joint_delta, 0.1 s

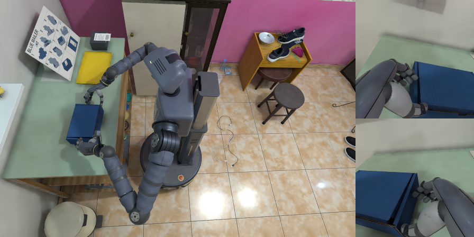R joints 33 57 -48 121 48 -41 75, 506 -123 64, 4 70 -71, 100 -5 0, 63, tips 16 7 124, 21 85 125, 4 85 125, -13 86 122, -28 88 109. L joints 29 58 -46 133 25 -52 106, 491 123 100, 25 -73 -64, -95 -31 -1, 53, tips 16 -12 125, 21 -80 126, 4 -80 125, -12 -81 121, -27 -82 109. Torso joints 604. Base. Camera 88 562 1184, -8 -47 -88, -100 1 8

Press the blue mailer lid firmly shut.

R500501501501500500501499t499501500i500500500r500500500l500500500 L499502501500501502500499t499499499i501500500m500500500r500500500l500500500
